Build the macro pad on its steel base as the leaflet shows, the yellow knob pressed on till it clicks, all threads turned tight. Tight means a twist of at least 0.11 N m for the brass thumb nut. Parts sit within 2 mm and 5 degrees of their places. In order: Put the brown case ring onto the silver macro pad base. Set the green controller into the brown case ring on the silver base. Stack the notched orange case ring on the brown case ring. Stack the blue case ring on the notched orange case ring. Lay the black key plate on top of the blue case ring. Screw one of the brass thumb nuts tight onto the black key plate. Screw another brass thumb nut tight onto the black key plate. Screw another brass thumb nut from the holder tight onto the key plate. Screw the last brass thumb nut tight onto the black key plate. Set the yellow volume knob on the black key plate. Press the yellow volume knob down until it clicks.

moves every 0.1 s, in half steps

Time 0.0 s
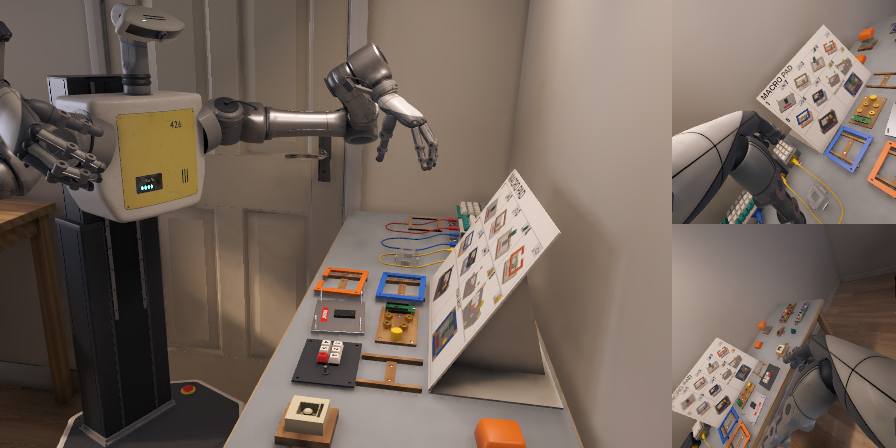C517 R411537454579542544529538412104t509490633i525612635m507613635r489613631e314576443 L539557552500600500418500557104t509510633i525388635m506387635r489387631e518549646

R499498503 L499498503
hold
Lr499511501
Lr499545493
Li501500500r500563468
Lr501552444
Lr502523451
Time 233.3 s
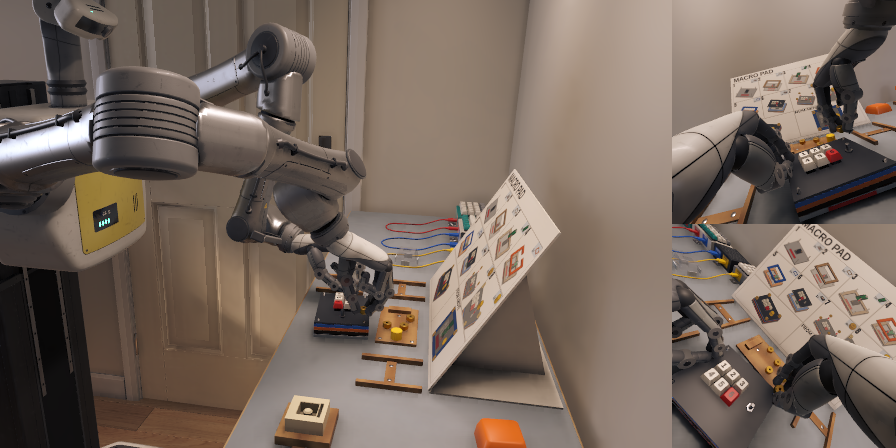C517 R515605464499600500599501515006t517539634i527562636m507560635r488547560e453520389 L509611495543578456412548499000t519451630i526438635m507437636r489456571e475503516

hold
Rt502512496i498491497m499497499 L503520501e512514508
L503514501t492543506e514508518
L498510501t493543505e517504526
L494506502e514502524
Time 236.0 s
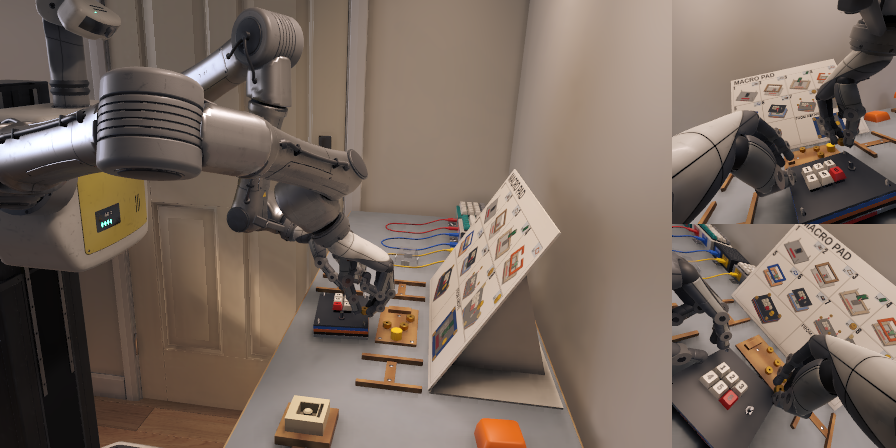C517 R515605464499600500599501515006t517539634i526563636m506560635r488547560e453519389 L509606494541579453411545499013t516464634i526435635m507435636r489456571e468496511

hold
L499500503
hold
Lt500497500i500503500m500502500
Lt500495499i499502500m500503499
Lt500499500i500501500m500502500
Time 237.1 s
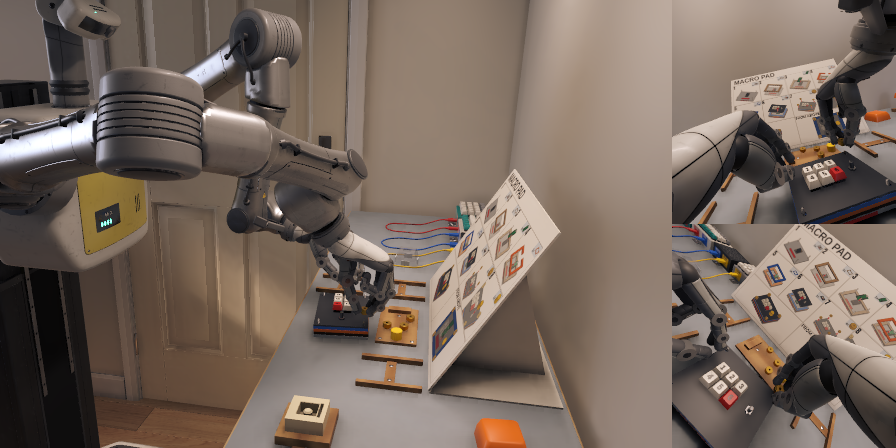C517 R515605464499600500599501515006t517539634i526563636m507561635r488547560e453519389 L509606494541579453411546499004t517459634i526439635m507439635r489457571e467496510

Rt501512496
Rt501512496
Rt501512496
Rt501512496
Rt501512496
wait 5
L499498503
L502496506508498499500e502492510
L504494509516494498500e501482519
L504492509521492498500e501478523
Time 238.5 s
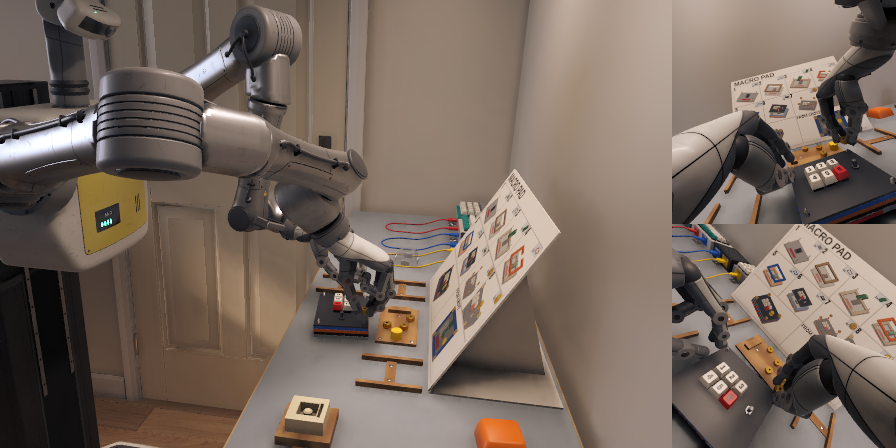C517 R515605464499600500599501515006t517539634i526563636m507561635r488547560e453519389 L510605495542581458411546500007t517461634i526438635m507437635r489456572e467494512

L504492509519492499500e503482523
L503494507513496499500e502488514
Le503498507
hold
L498498501
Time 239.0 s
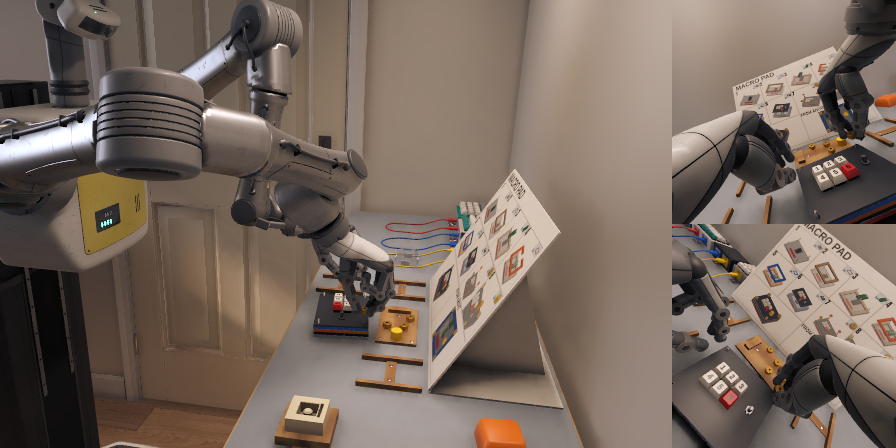C517 R515605464499600500599501515006t517539634i526563636m507561635r488547560e453519389 L511605497544584468412547501007t517461634i526438635m507437635r489456572e467491514

hold
Le524504538
Le547508578
Le558514601
Le555522605
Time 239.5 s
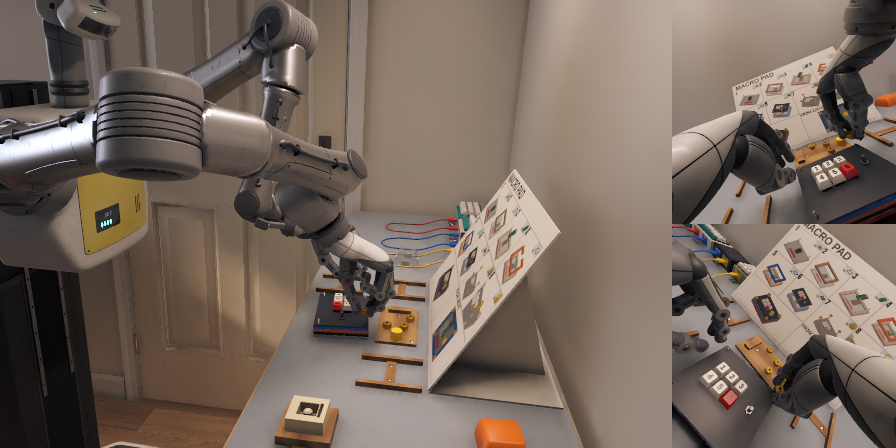C517 R515605464499600500599501515006t517539634i526563636m507561635r488547560e453519389 L511605497544584468412547501007t517461634i526438635m507437635r489456572e474492526

Le553530604
Le546534598
Le528526564
hold
hold
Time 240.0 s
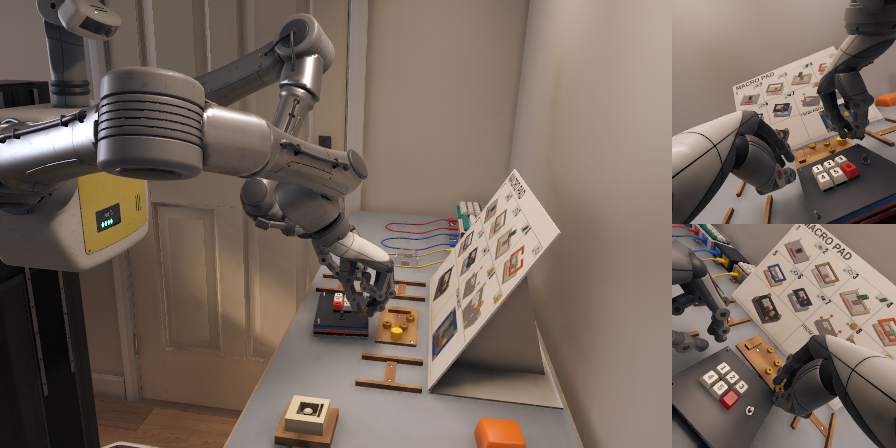C517 R515605464499600500599501515006t517539634i526563636m507561635r488547560e453519389 L511605497544584468412547501007t517461634i526438635m507437635r489456572e483498545

hold
hold
L498504494494498496500
L497508486488496492500
L496510480485496491500
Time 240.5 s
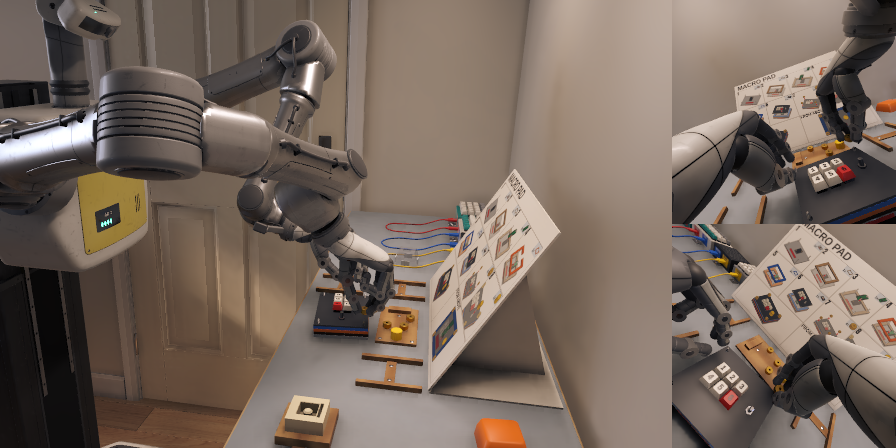C517 R515605464499600500599501515006t517539634i526563636m507561635r488547560e453519389 L511606495547581464413550497007t517461634i526438635m507437635r489456572e484501543

L495508483488496492500
L496504491491496495500
hold
hold
hold
L496506502
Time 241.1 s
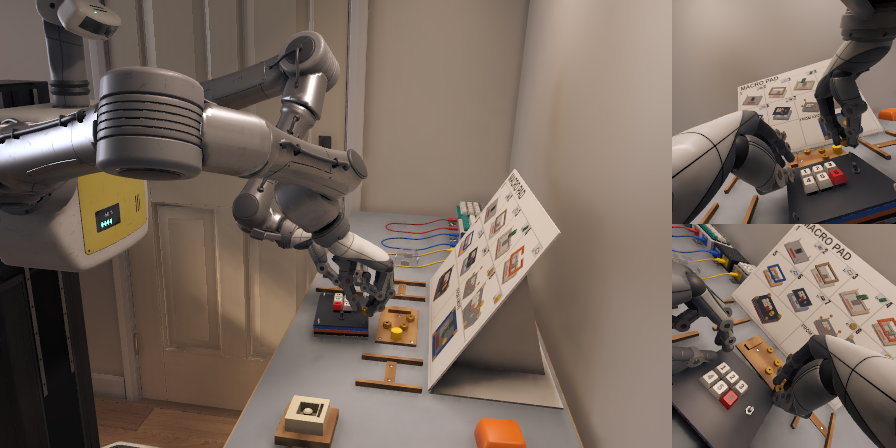C517 R515605464499600500599501515006t517539634i526563636m507561635r488547560e453519389 L511606493550577461415552493007t517461634i526438635m507437635r489456572e486506541

L496512502502502499500
L497516503
L499514503
L498514501
L498516501
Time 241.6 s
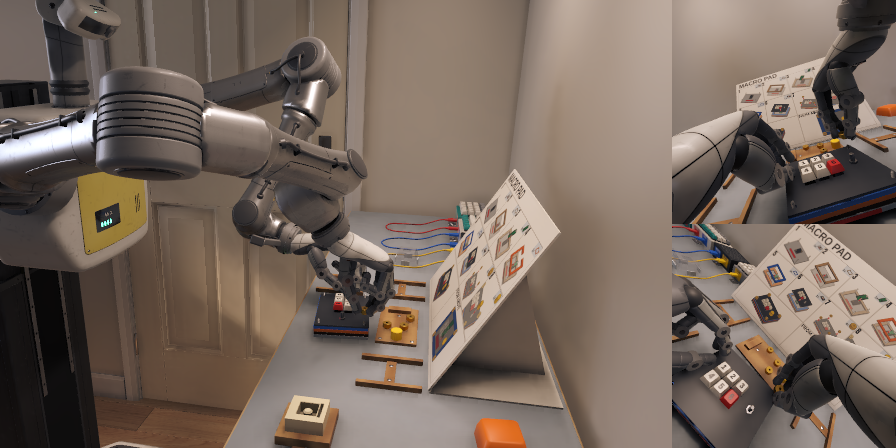C517 R515605464499600500599501515006t517539634i526563636m507561635r488547560e453519389 L510610493550578462415552494004t517458633i526438635m507437635r489456572e487509540

L501518502
L501518502t499508502
L503516501t498511504
Lt497515505
Lt498511504i500501500m500502500r500500499
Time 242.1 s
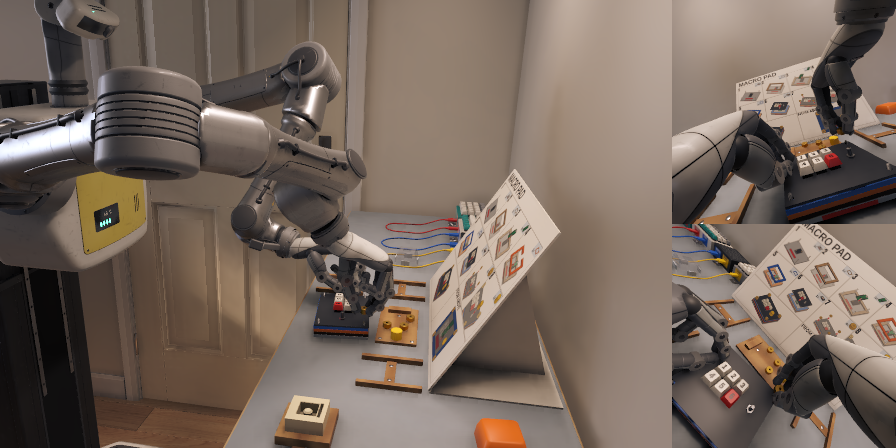C517 R515605464499600500599501515006t517539634i526563636m507561635r488547560e453520389 L510611493550577461415553494000t519450631i526438635m507437635r489456572e488512540

Lt498506502i499503499m500503499r500500497
Lt498506502
L503514501t498506502r500500497
L501516502t498506502r500500497
L501516502t498506502r500500497
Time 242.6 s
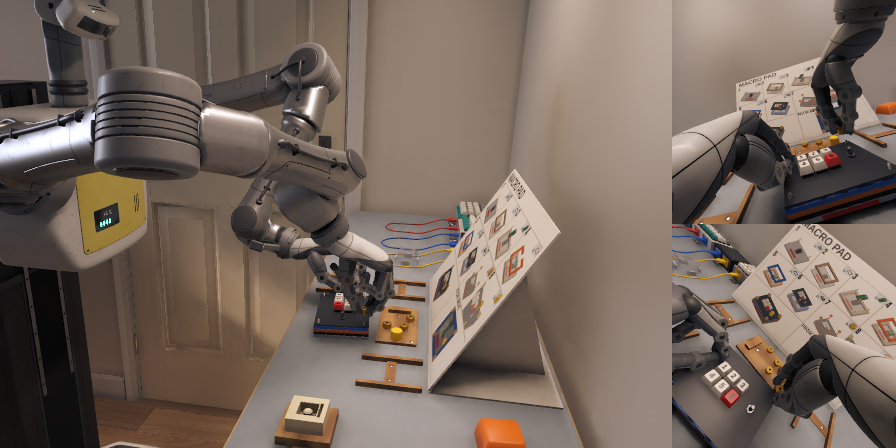C517 R515605464499600500599501515006t517539634i526563636m507561635r488547560e453520389 L510612493551577462415553494000t519449630i525439635m507437634r489456567e488512539

L501516502t498506502r500500497
L501516502500500504500t498506502r500499498
Lt498506503
Lt498507503
hold
R500504500 Lr500500501
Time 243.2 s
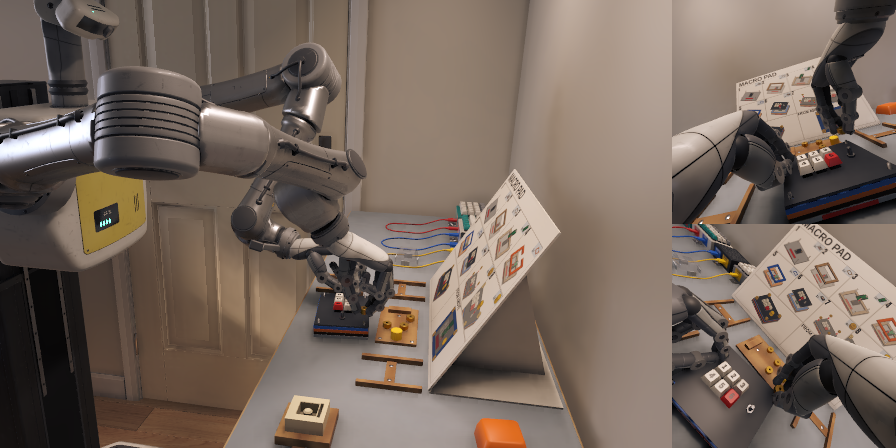C517 R515605464499600500599501515006t517539634i526563636m507561635r488547560e453520389 L510612493551577461415553494000t519449630i525438635m508437634r489455564e488512540

R500510500
R499514498
R499512498
R500506500
hold
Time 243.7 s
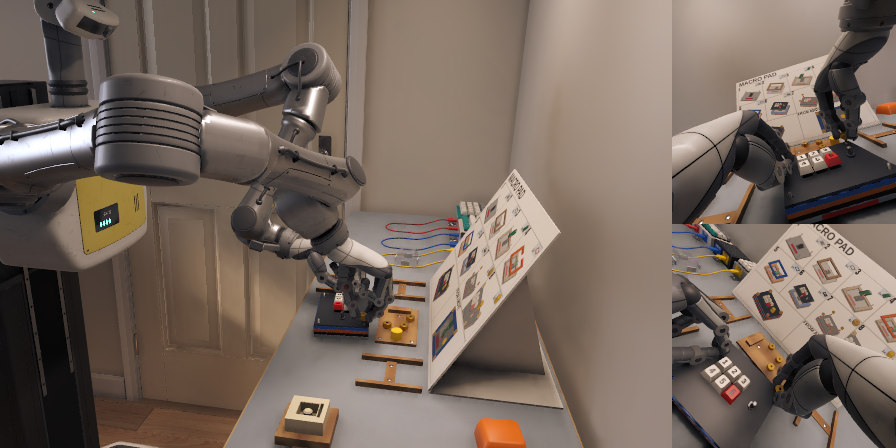C517 R515608463499600500599501515006t517539634i526563636m507561635r488547560e454521389 L510612493551577461415553494000t519449630i525438635m508437634r489455565e488512540

hold
Lr500500499
hold
R500502500
R502506499
R500508500
R501508502
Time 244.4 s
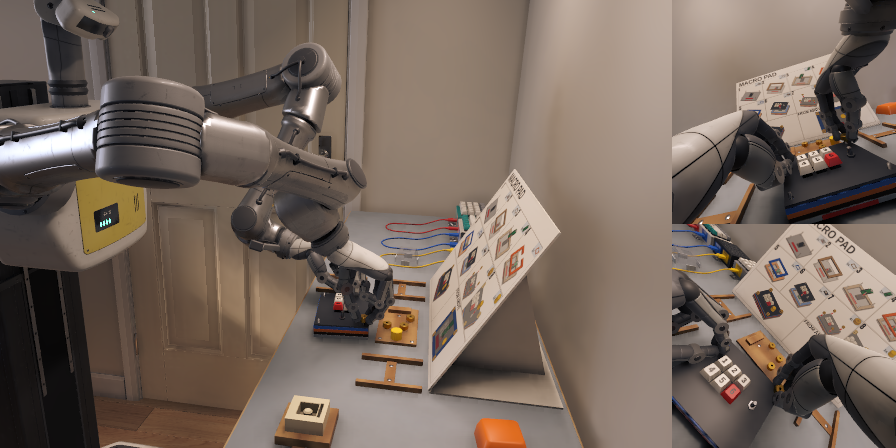C517 R515609463499600500599501515006t517539634i526563636m507561635r488547560e454522389 L510612493551577461415553494000t519449630i525438635m508437634r489455564e488512540

hold
hold
hold
R499500503500520500500t503514495i497488495m499496498
R499500503500544500500t504521492i496484494m499492497
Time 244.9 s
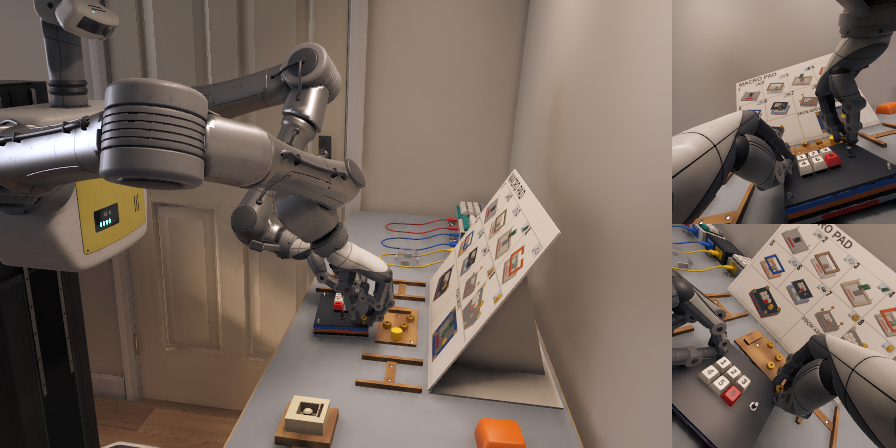C517 R515609463499600501600500506006t517539634i526562636m507560635r488547560e455522390 L510612493551577461415553494000t519449630i525438635m508437634r489455564e488512540

R499500503498572501500t504522492
R500500504498592501500i496484494
R500500504498602501500t504522491i497483493
R502500504498604501500
R502500504498604501500e542516589
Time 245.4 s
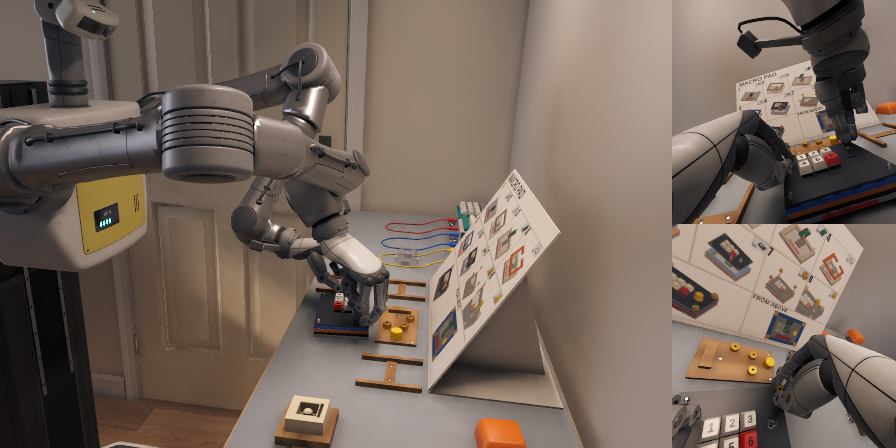C517 R515609464500600502572501431005t517539634i527561636m507559635r488547560e464524405 L510612493551577461415553494000t519449630i525438635m508437634r489455564e488512539

R502500504498606501500
R502500504498606501500
R502500504498606501500e526520576
R503500501498604501500e521500578
R503500501498604501500e515492574
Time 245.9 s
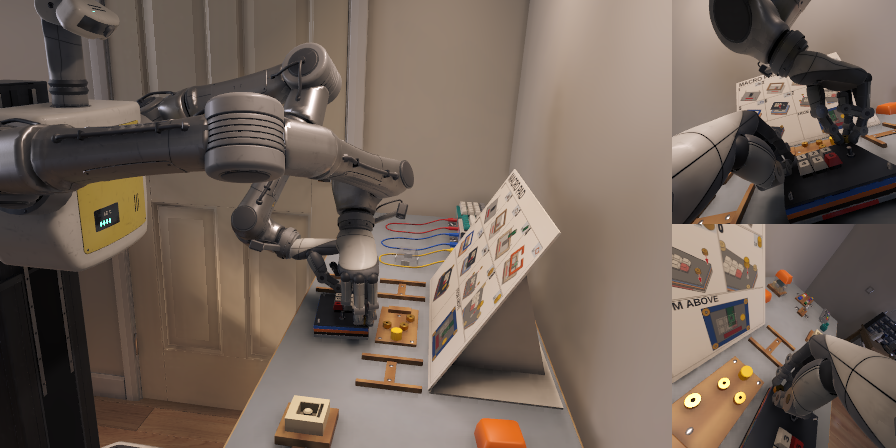C517 R515609464501600500489501401005t517539634i528561636m507559635r488547560e472528425 L510612493551577461415553494000t519449630i525438635m508437634r489455564e488512539

R504500500500606500500e511504560
R504500500500604500500e509518544
R504500500500604500500e506528526
R504500498502602499500
R504500498502584499500
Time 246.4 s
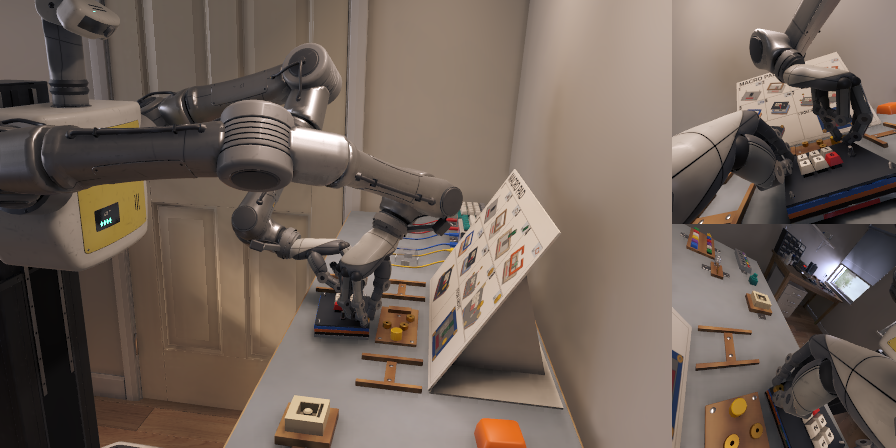C517 R516610464501600500415500447005t517540634i528561636m507559635r488547560e474532433 L510612493551577461415553494000t519449630i525438635m507437634r489455564e488512540

R501500497502558499500t503517494i496488495m500495497
R502500499500512500500t501506498i498496499m500498499
R500500500502466499500t500499500i500501500m500501500
R500500500502422499500
R499500498500396500500m500501500
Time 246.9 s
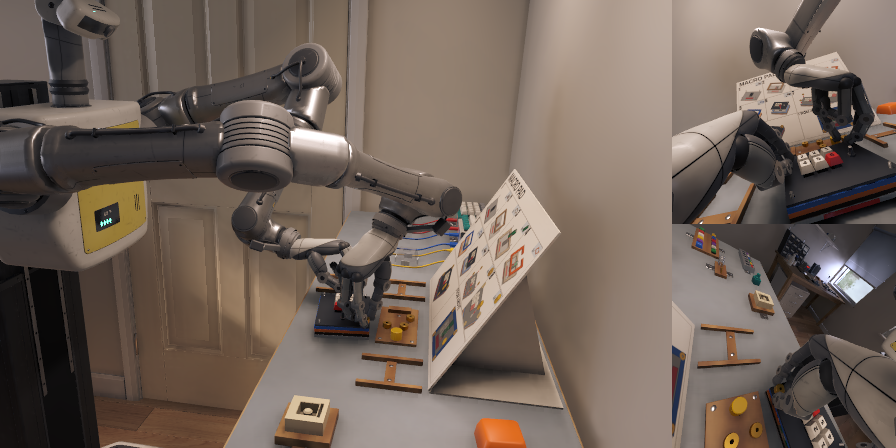C517 R516610464501600501428501431008t516538634i528564636m507560635r488547560e474532433 L510612493551577461415553494000t519449630i525438635m507437634r489455564e488512540

R498500501498384501500t500499500i500500499m500501500
R497500499500382500500t500497500i500502500m500503500
R499500498500382500500t499495500i500505499m500507500r500499503e483438479
R499498498500382500500t499497500i498505499m500508500r501497507
R497498499500382500500t500499500i498502500r501497507
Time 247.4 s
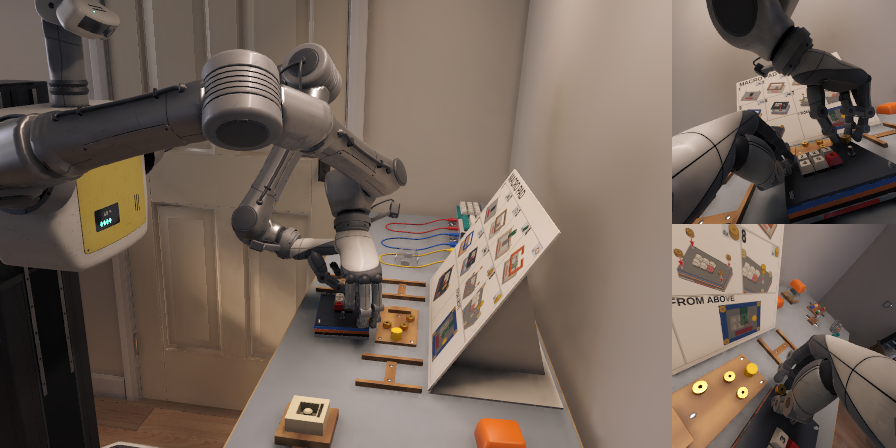C517 R516610464500600501524501403019t516533634i527569635m506568635r489545565e470516429 L510612493551577461415553494000t519449630i525438635m507437634r489455564e488512540

R497498499500382500500m500501500r500498507
R498500496500384500500
R498500496500382500500t500501500i500498499r500500503e463470420
R498500496502382499500t501504500i500495499m500496500
R499498498502386499500i500495500
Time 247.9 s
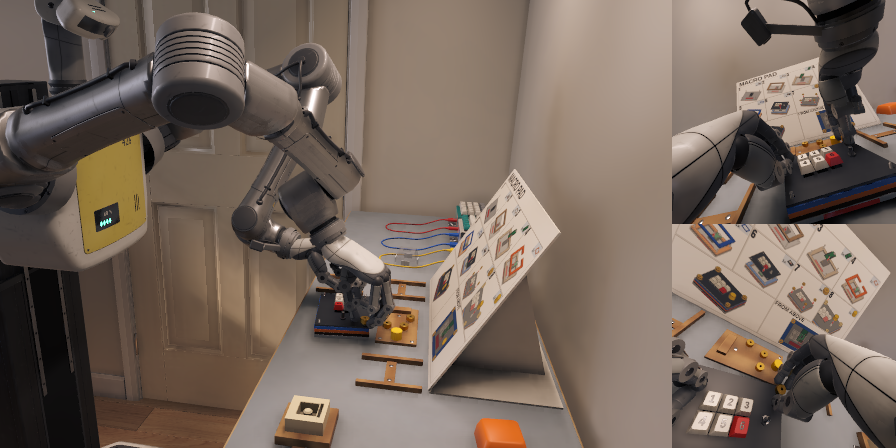C517 R515610464499600500596501472013t516536634i526565635m506566635r489544571e461507411 L510612493551577461415553494000t519449630i525438635m507437634r489455564e488512540

R499500498502406499500t501504500m500496500
R501500497502436499500t501503500i500502500m500496500
R502500499502488499500t501503500m500501500
R502500499503536501500t500503499i499496499m500499499e512498523
R501500502501578502500t501510496i498491498m500496497r500500498
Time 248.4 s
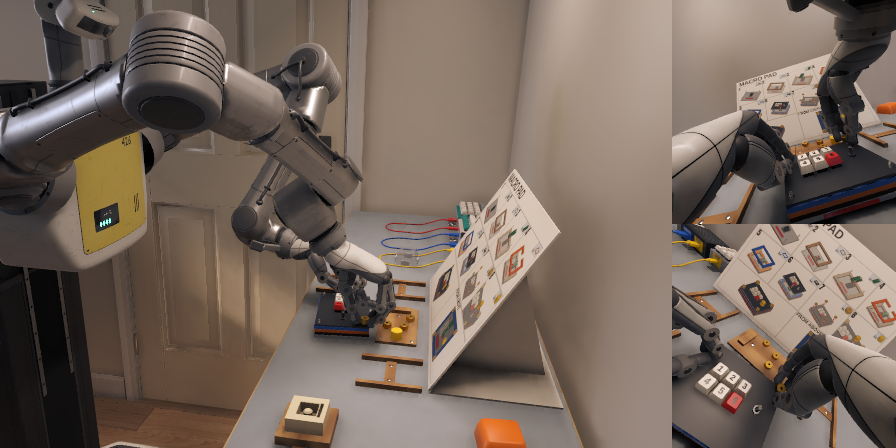C517 R515610463499600501600501492009t517539634i526565635m506564635r489544571e457507402 L510612493551577461415553494000t519449630i525438635m507437634r489455564e488512540

R502500504500606500500t502518493i498488497m500491496r500500497
R502500504500620500500t502521492i498488496m500491497r500500497
R502500504500622500500t502520492i498488496r500500497
R501500502498620501500t502520492m500494498r500500497e540534587
R501500502498622501500t502521492r500500497
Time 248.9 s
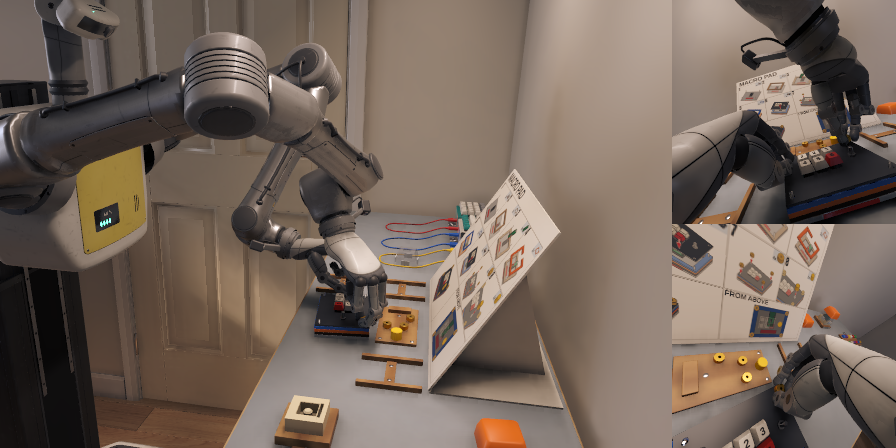C517 R515610464500600501546501411006t517540634i526563635m507561634r489544566e467512422 L510612493551577461415553494000t519449630i525438635m507437634r489455564e488512540

R503500501498622501500t502520492r500501497
R503500501498622501500t502520492m499494497r500501497
R503500501498620501500t502521492r500501497
R503500501500620500500t502521492r500501497
R502500499500622500500t502520492
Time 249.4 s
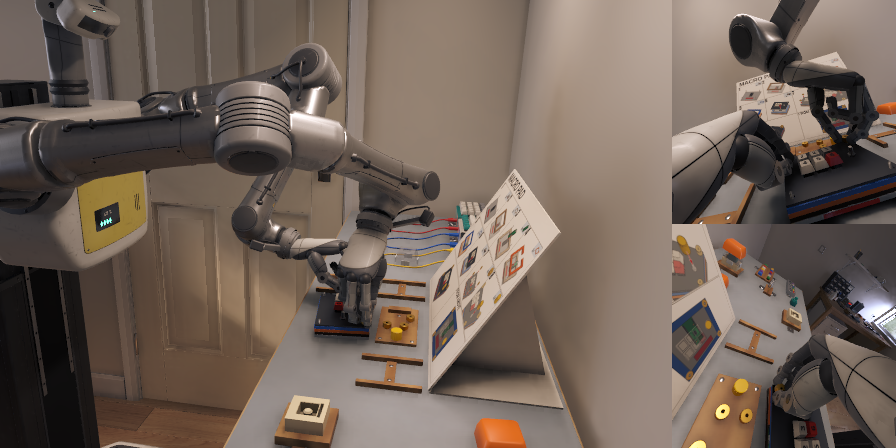C517 R516610465501600500446501416005t517540633i527563636m506561634r489545561e473526433 L510612493551577461415553494000t519449630i525438635m507437634r489455564e488512539

R501500497501618502500t501520492r500501499
R499500498501598502500t501520492r500501499
R499500498500572500500t501520492i497488495
R499500498500540500500t501520492
R497498499502518499500t501520492
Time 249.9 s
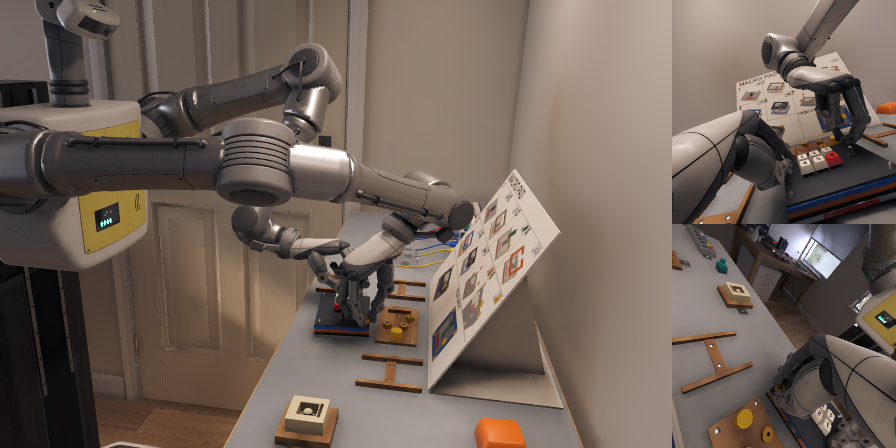C517 R516610464501600499406500465005t517540634i526563635m506561634r489546560e474537431 L510612493551577461415553494000t519449630i525438635m507437634r489455564e488512540

Rt501520492
R498500501t501520492
R500500500501496502500t501515494i498491497m500496498
R498500501501476502500t500505498i499497499m500499499
R498498501500452500500t500499500i500501500m500501500
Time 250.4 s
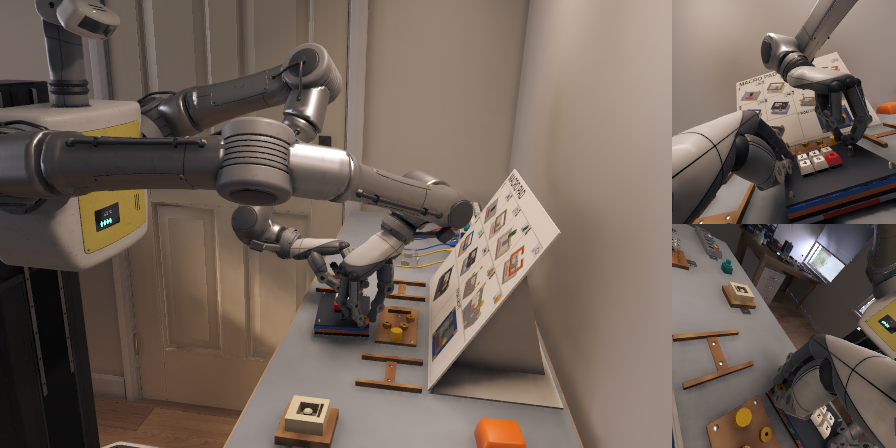C517 R516610464500600500410500456007t517539634i526564636m506561634r489546560e474537431 L510612493551577461415553494000t519449630i525438635m507437634r489455564e488512540

R498498501499420498500e497456520
R498498501499396498500m500501500
R497500499500384500500t500499500i500501500m500501500
R497498499498382501500t500498500i500502500m500503500
R499498498498382501500m500503500
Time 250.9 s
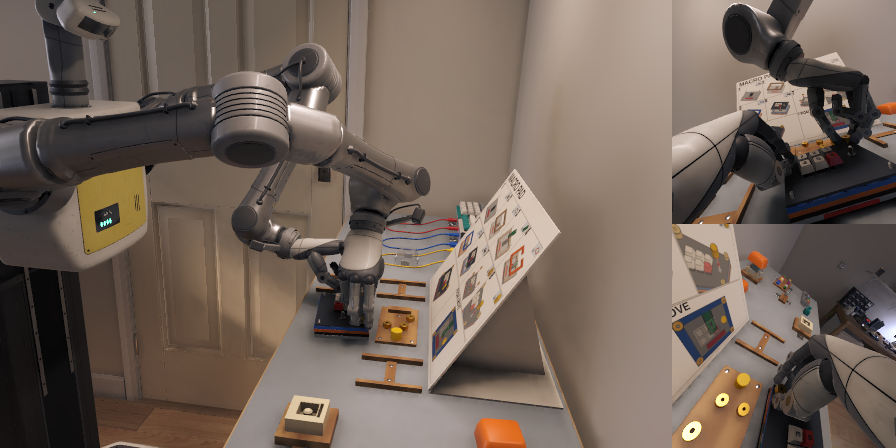C517 R516610464501600500482501402012t516537634i527566636m506564634r489546560e472523432 L510612493551577461415553494000t519449630i525438635m507437634r489455564e488512540

R497498499500382500500t500498500m500503500
R497498499500382500500t500499500m500501500
R497498499500384500500t500499500m500500501r500498504
R499500498500382500500t500499500i499500500m501501501r500499506e468460431
R498500496502382499500t500500501i499497500m501501501r500498511
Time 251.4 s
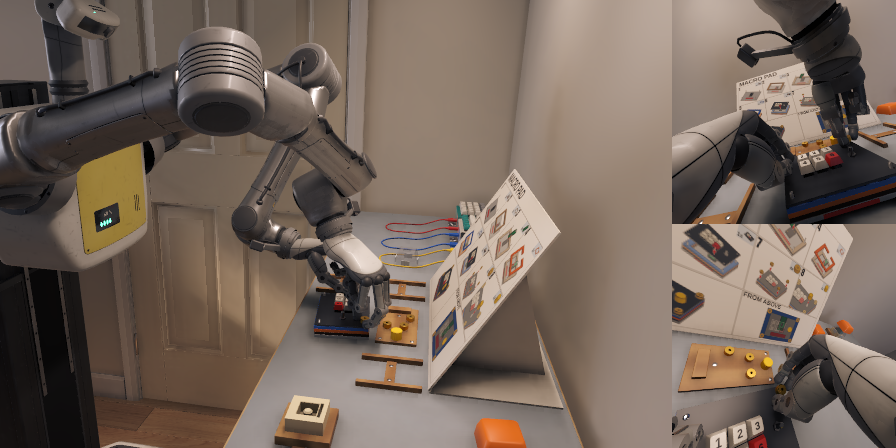C517 R516610464500600500577501436015t516535634i526567636m507566635r489545565e466510419 L510612493551577461415553494000t519449630i525438635m507437634r489455564e488512540

R498498496502382499500t500503501i499494500m501498501
R500498496500388500500i500494500m500496501
R500500496500406500500t501505500i500499500m500495500e464500428
R501500497502434499500t501506499m500500499
R502500499504486500500t501509497i498492497m500497498r500500499
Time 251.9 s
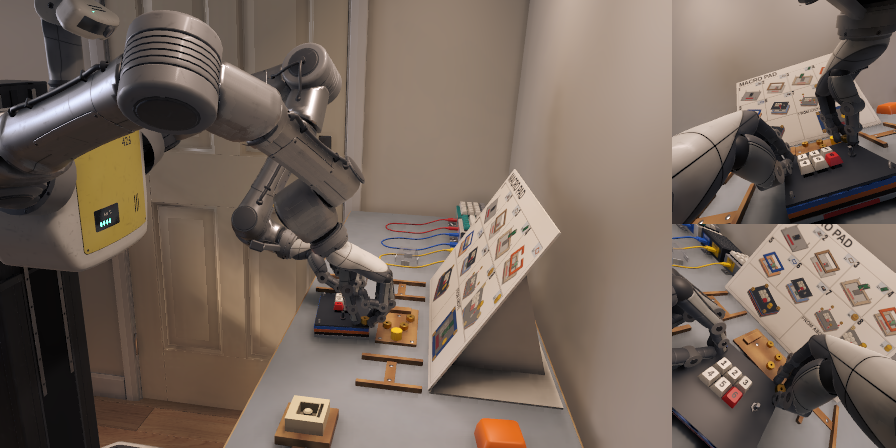C517 R515610463500600499599500510009t517539635i526564636m507564635r489544572e456507401 L510612493551577461415553494000t519448630i525438635m507437634r489455564e488512540

R502500499503536501500t501516494i498487496m499492496r500500497
R501500502501580502500t501516494
R501500502500606500500t501516494r500500497e542506582
R501500502500618500500t502519493i497488496r500500497
R501500502498620501500t502521492i496487495m500493497r500500497
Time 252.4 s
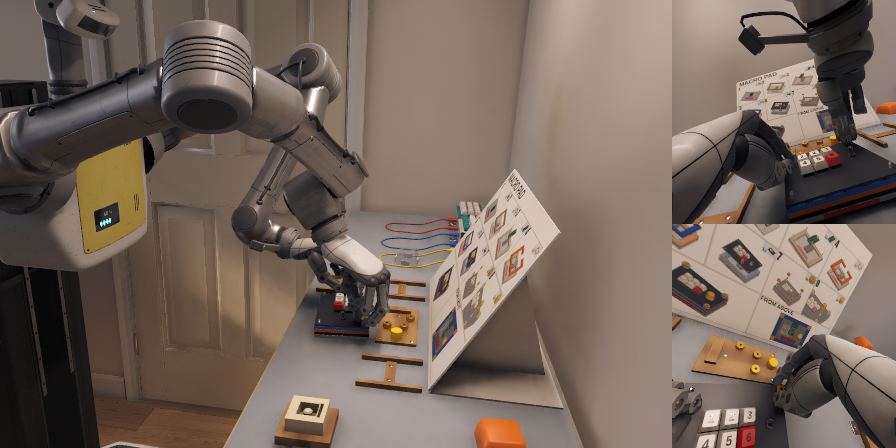C517 R515610464500600502577501437005t517540634i527561636m506561634r489544567e463509413 L510612493551577461415553494000t519448630i525438635m507437634r489455564e488512540

R501500502498620501500t502522491r500500497
R501500502498620501500t502522491r500501497
R503500501498620501500t502522491r500501497
R503500501498620501500t502522491r500501497
R502500499500618500500t502522492r500501497
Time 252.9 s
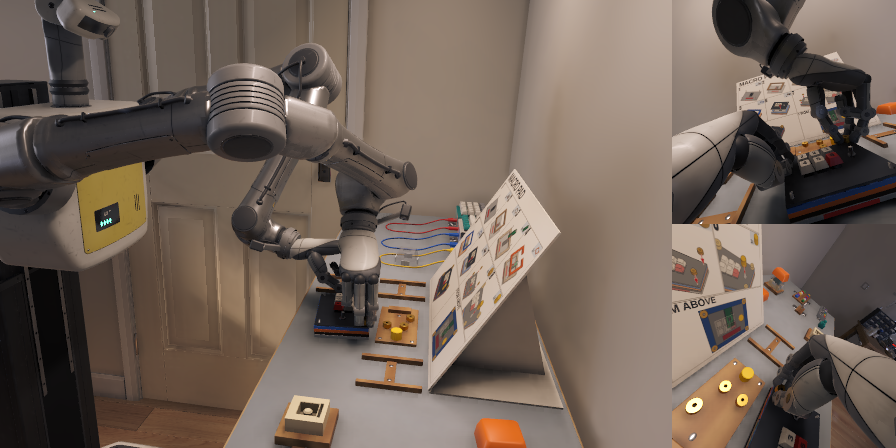C517 R516610464501600500484501401005t517540634i526562636m506561634r489545562e471520430 L510612493551577461415553494000t519449630i525438635m507437634r489455564e488512539

R502500499500620500500t501522492
R502500499501620502500t501522492r500501499e510562515
R502500499501616502500t501522491
R502500499500594500500t501521491i497486494
R499500498500566500500t501516494i498489496m500495498
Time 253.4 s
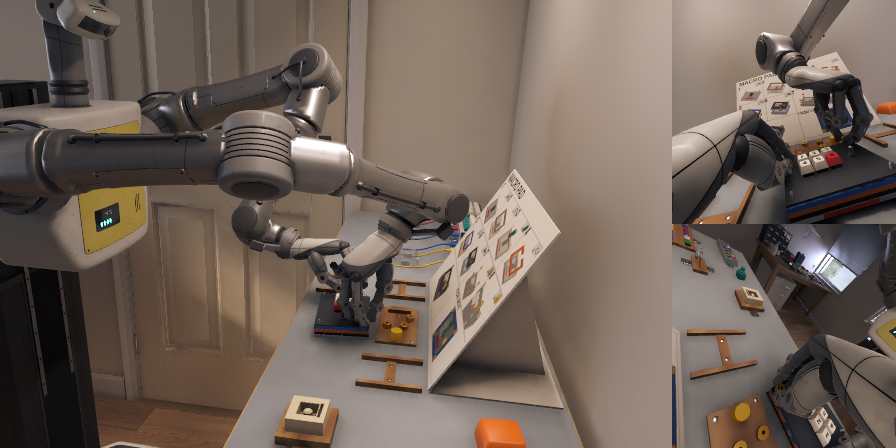C517 R517610464500600499411500455005t517541634i527562636m506561635r489546560e474535433 L510612493551577461415553494000t519449630i525438635m507437634r489455564e488512540

R497500499502516499500t500505499i499496499m500498499
R498498501502466499500t500499500i499501500m500501500
R498498501500422500500i499501500
R498500501500394500500t500500499i499501500m500501500
R498500501500382500500t500500499m500501500
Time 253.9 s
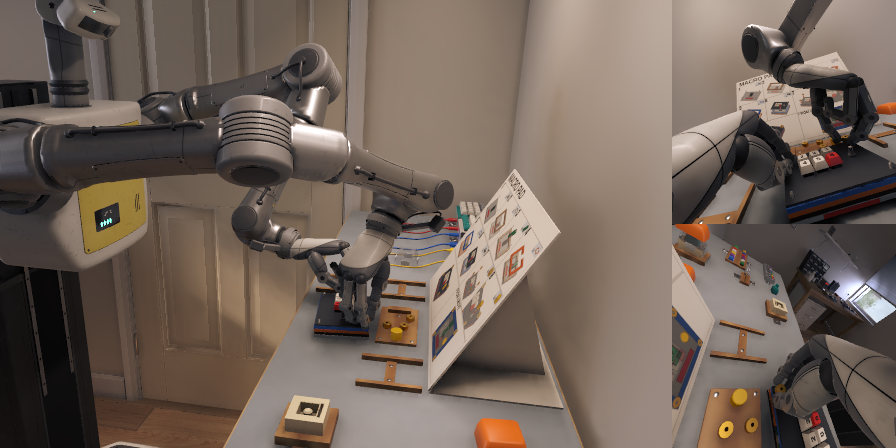C517 R516610464500600501443501418010t516538634i526564636m506562635r489546561e473530433 L510612493551577461415553494000t519448630i525438635m507437634r489455564e488512540

R498498501500380500500t500498500i500502500m500503500
R497498499499382498500t499496500i500505499m500506500r500499503
R497498499500384500500t499496500i500504499m501506500r500498506e480442467
R497498499500382500500t500498500i500501499m501503500r500497507
R499498498500382500500i500499500m500499500r500499506
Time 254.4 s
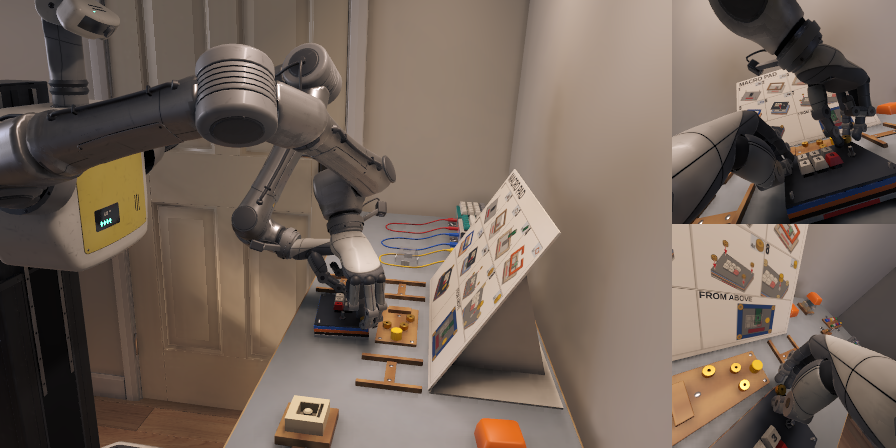C517 R516610464500600501544501410019t516534634i526568635m507569635r489543567e469515426 L510612493551577461415553494000t519448630i525438635m507437634r489455564e488512540

R498500496500382500500r500500504
R498498496500384500500t500501500i500499500m500500501r500500503e463470420
R498500496502384499500t501504501i500496500m500497501
R499498498502386499500i500495500m500496500
R500500496502406499500t501504500i500495500m500494500
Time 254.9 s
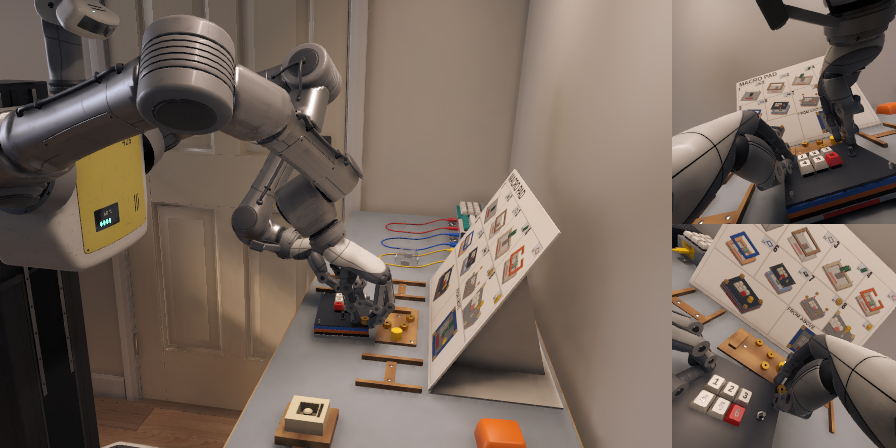C517 R515610464500600500600500490011t516537635i526564636m507565635r489543571e459508406 L510612493551577461415553494000t519448630i525438635m507437634r489455564e488512540

R500500496502436499500t501506500i500494500m500494500
R501500497502486499500t500502499i499498499m500499499
R502500499503536501500t501510497i498495498m500497498r500500499e512498525
R501502502501580502500t502518493i497491496m500493496r500500497
R501500502500606500500t502523491i497488495m499490495
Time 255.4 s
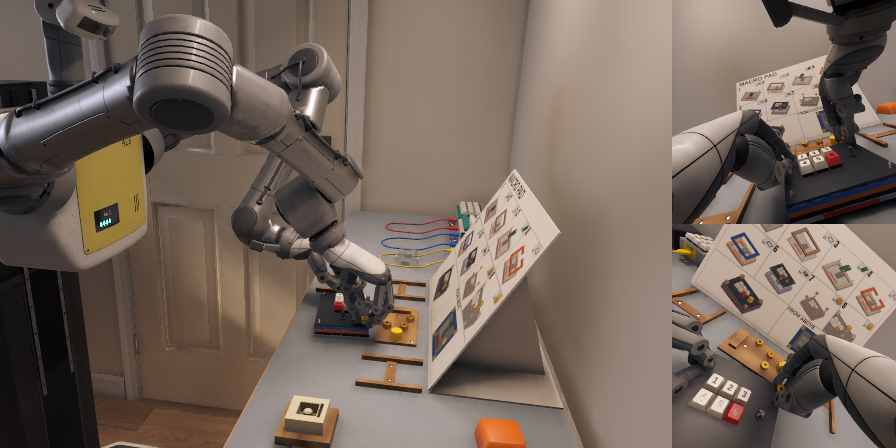C517 R515610464499600501596501474007t517540634i526563636m507562635r489543569e459508405 L510612493551577461415553494000t519448630i525438635m507437634r489455564e488512540

R502500504500618500500t502522491r500500497
R501500502500620500500t502522491i498488495r500500497
R501500502498620501500t502521491m500494497r500500497e540534587
R503498501498622501500t502521491i498487495r500500497
R503498501498620501500t501521492r500501497
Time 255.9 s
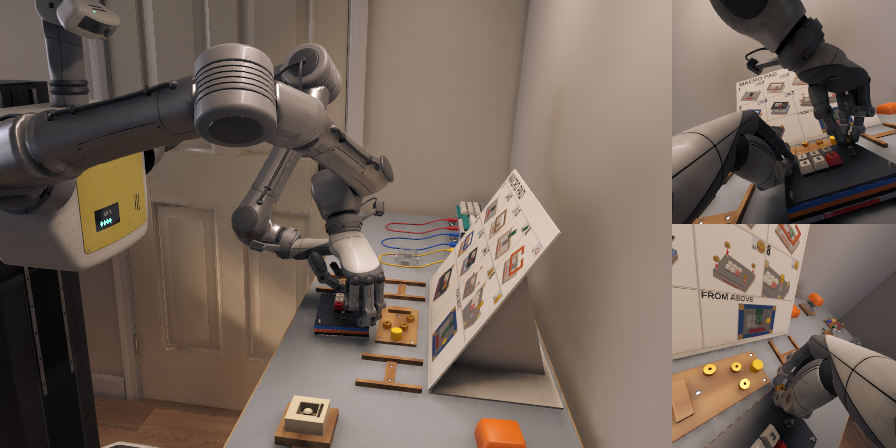C517 R516610464501600501525501403005t517541634i527562635m506561634r489543564e469515425 L510612493551577461415553494000t519448630i525438635m507437634r489455564e488512539

R502500499499620503500t501521492i497488496r500501497
R502500499501620502500t501521492
R502500499500622500500t501521492r500501498
R502498499500622500500t501521492
R501498497500616500500t501520492r500501499
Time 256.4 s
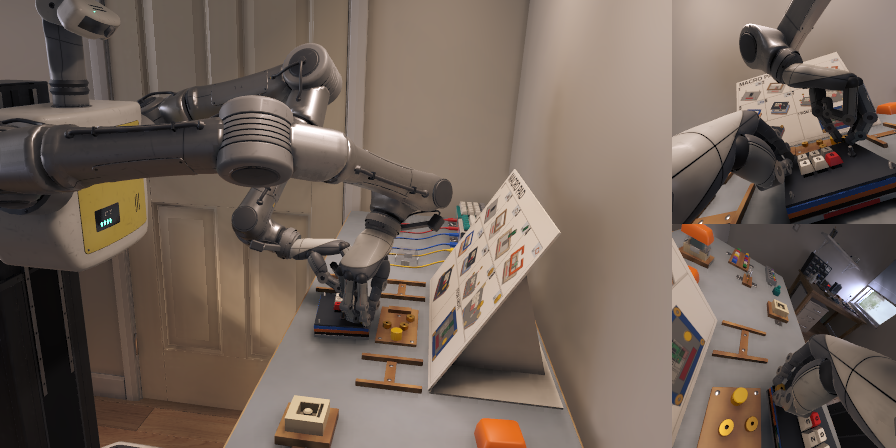C517 R516610464501600500437501423005t517541634i527562636m506561634r489545561e473530433 L510612493551577461415553494000t519448630i525438635m507437634r489455564e488512539

R499500498501596502500t501520492r500502499
R499500498503570501500t501520492
R500498500502540499500t501520492
Rt501520492
Rt501520492
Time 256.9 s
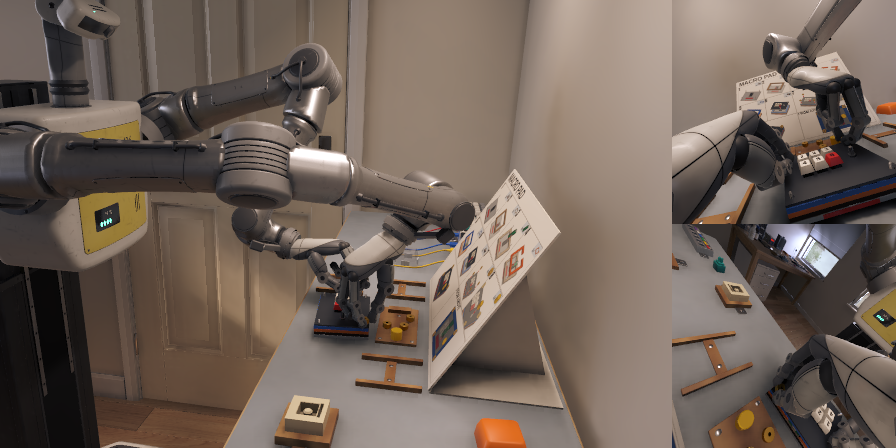C517 R517610464501600499406501466005t517541634i527562636m506561634r489547560e474538431 L510612493551577461415553494000t519448630i525438635m507437634r489455564e488512540

Rt501520492i496487495
R498498501500496500500t500515494i497490496m500495498
R498498501500478500500t500505499i499497499m500498500
R498498501500452500500t500499500i501500500m500501500
R498500501500420500500i500501500e500462522
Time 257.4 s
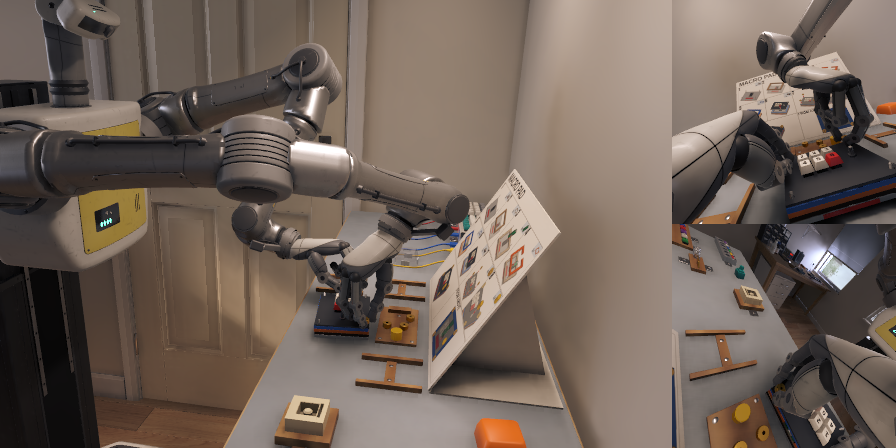C517 R516610464501600500416501445008t517539634i527564636m506562634r489547560e474536432 L510612493551577461415553494000t519448630i525438635m507437634r489455564e488512540

R498500501500396500500
R496498502500384500500t500500499i500501500m500501500
R497498499500382500500t500498500i500502500m500503500
R497498499500382500500t500497500i500503500m500504500
R497498499500382500500t500497500m500504500
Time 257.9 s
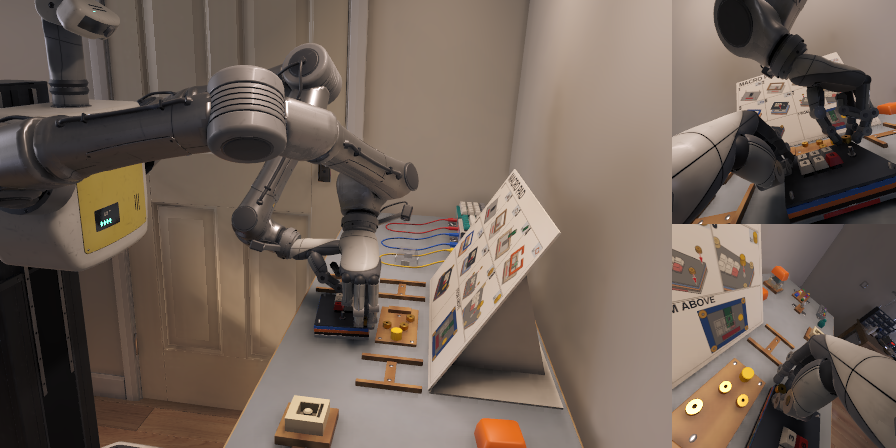C517 R516610464500600501503501400014t516536634i527567636m506566634r489547560e471521430 L510612493551577461415553494000t519448630i525438635m507437634r489455564e488512540

R497498499500384500500m500501500r500499501
R498498496500384500500i499500499r500498505e471452445
R498498496500384500500m501500501r500499505
R498498496500382500500t500500501i499496500r500498510
R499500498500382500500t500503501i499496500m501497501
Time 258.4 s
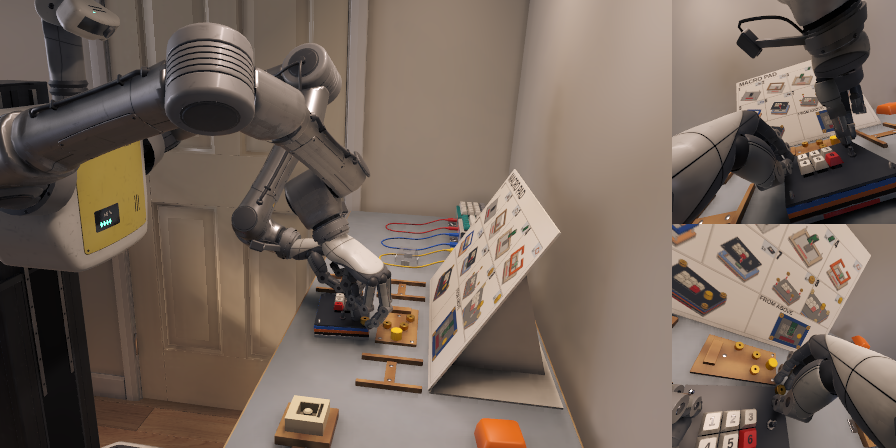C517 R516610464499600500588501453015t516535634i526566636m507567635r489544569e463509414 L510612493551577461415553494000t519448630i525438635m507436634r489455564e488512540

R499500498502386499500i499495500m500495500
R498500496502406499500t501505500i500495500m500495500e463500424
R500500496502436499500t500501500i500497500m500500499
R502500499502486499500t501508497i499496498m500496498r500500499
R501500502503536501500t502516494i498491496m500493496r500500497
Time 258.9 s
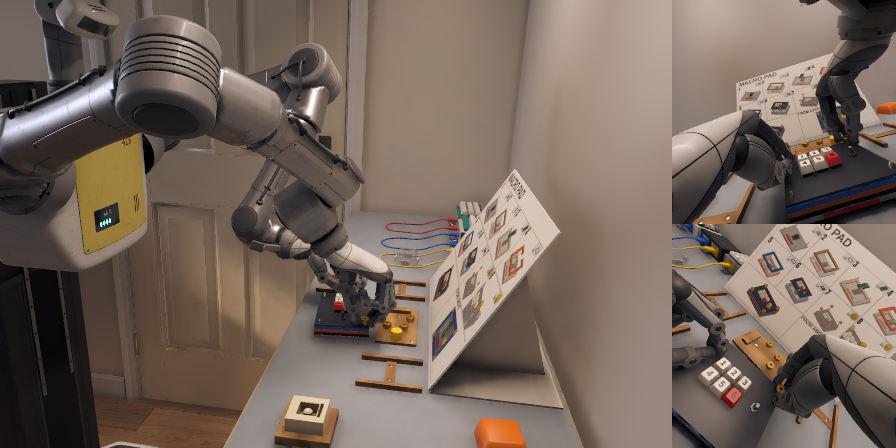C517 R515610463500600500600500504008t517539634i526563636m507563635r489544571e456508400 L510612493551577461415553494000t519448630i525438635m507436634r489455564e488512540

R501500502503580501500t502519493i498490496m500491497
R502500504500606500500t502520492i498489496m499491496r500500497e542506582
R502500504500618500500t502521492i497488495r500500497
R502498504498622501500t502521492r500500497
R503500501498622501500t502521492r500500497
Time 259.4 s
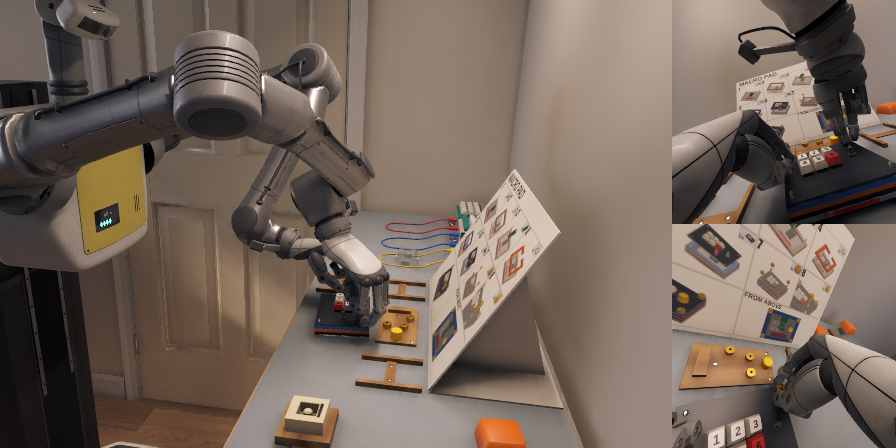C517 R516610464500600501563501423006t517540634i526563635m506560634r489544566e465511417 L510612493551577461415553494000t519448630i525438635m507436634r489455564e488512540

R501500502498622501500t502521492r500501497
R501498502500622500500t502521492r500501497
R501500502500622500500t502521492r500501497e527558556
R503500501498622501500t501521492r500501497
R503500501499622503500t501521492
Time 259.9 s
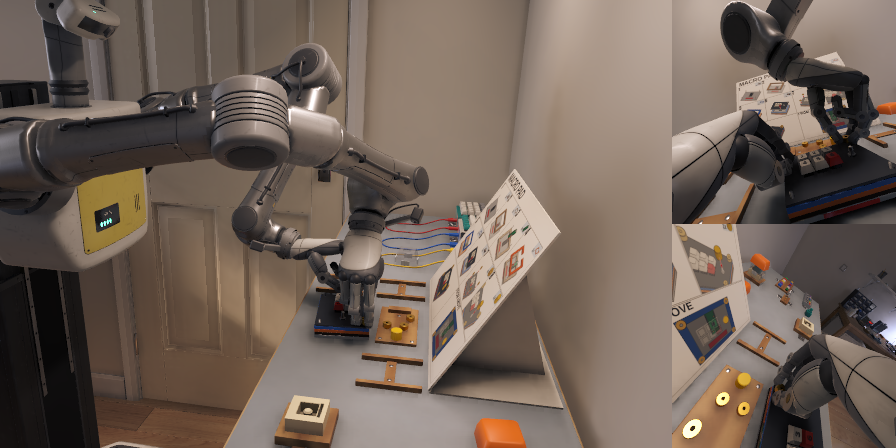C517 R516610464501600500464500407005t517540634i526563635m506560634r489546561e472524431 L510612493551577461415553494000t519448630i525438635m507436634r489455564e488512540

R502498499501620502500t501520492r500501499
R500498500500616500500t501520492
R500500500500596500500t501520492m501494497
R500500500500566500500t501515495i498490497m500495498
R497498499502514499500t500505498i499496499m500498499
